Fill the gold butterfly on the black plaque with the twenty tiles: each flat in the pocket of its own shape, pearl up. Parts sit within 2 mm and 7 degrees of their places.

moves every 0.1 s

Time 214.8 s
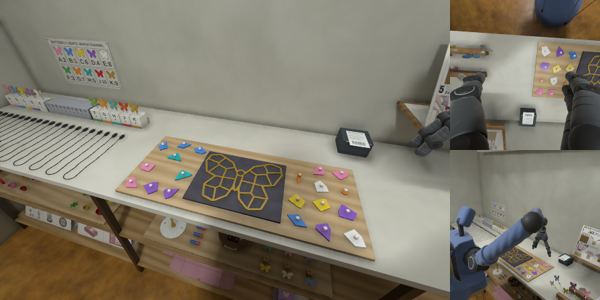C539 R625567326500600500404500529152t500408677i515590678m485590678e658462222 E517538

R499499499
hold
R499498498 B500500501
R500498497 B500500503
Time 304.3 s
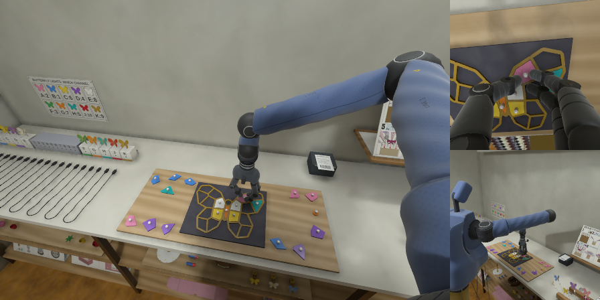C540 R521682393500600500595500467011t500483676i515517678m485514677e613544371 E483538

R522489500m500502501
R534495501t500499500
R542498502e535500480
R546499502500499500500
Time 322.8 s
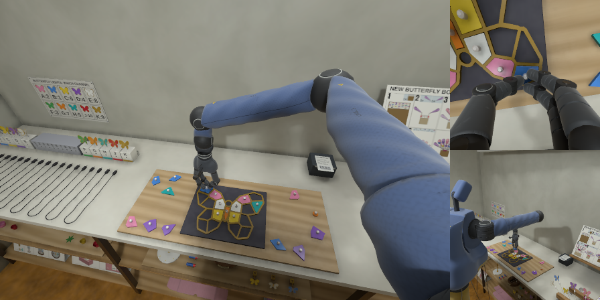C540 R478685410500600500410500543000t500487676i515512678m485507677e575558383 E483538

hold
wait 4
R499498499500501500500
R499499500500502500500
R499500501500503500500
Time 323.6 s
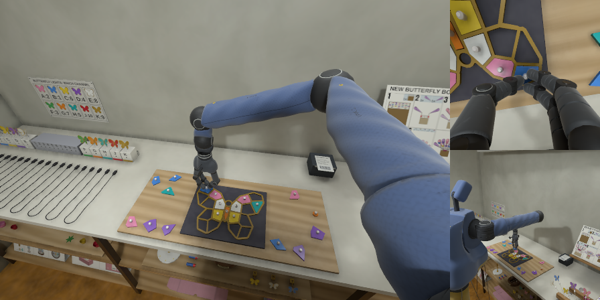C540 R478685410500600500410500544000t500487676i515512678m485507677e575558383 E483538

R499501500
R499501499
R499502498
R499502498
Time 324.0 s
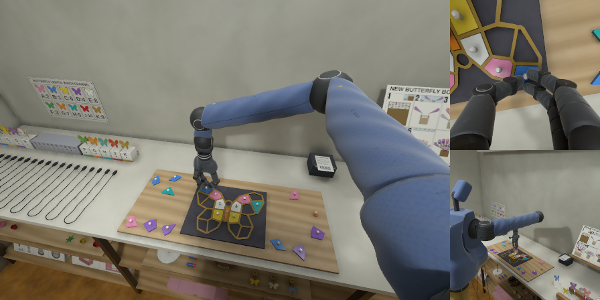C540 R478687411500600499411500546000t500487676i515512678m485507677e574559383 E483538

R500502498
R500501499
hold
R499499499
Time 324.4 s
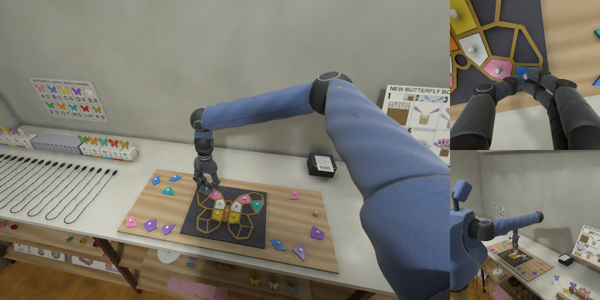C540 R478688411500600499411500546000t500487676i515512678m485507677e574560383 E483538

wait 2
Rt500502499i500497499
Rt500501500i500499500
Rt500499500i500501500m500501500
Rt500497500i500503500m500503500
Rt500496500i500504500m500504500
Rt500496500i500504500m500505500
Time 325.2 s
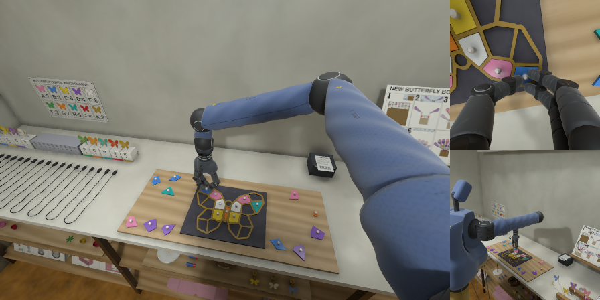C540 R478688411500600499411500546006t500484676i515515678m485510677e574560383 E483538

Rt500496500i500504500
Rm500502500
R500498499i500503500
R500494499t500498500
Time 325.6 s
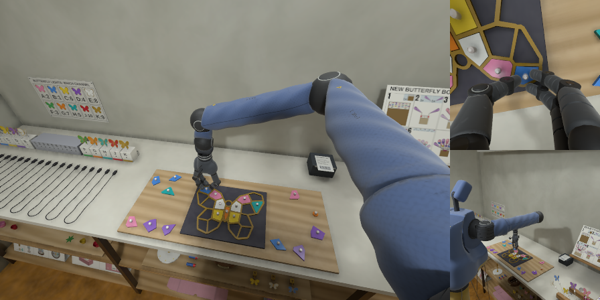C540 R478687411500600499411500546012t500481676i515519678m485513677e574560383 E483538

R499489499t500500501i500500501m500502500
R497484499t500501500i500498500m500503501
R492483502m500503501
R481489508500498500500e480495503
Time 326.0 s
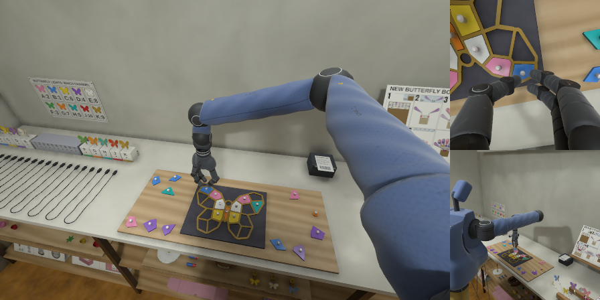C540 R475682412499600500411500545013t500481677i515517678m485515677e574558384 E483538

R470495513500496499500m500502501e465497505
R462498517501495499500
R459499519501495500500
R460497520501495500500
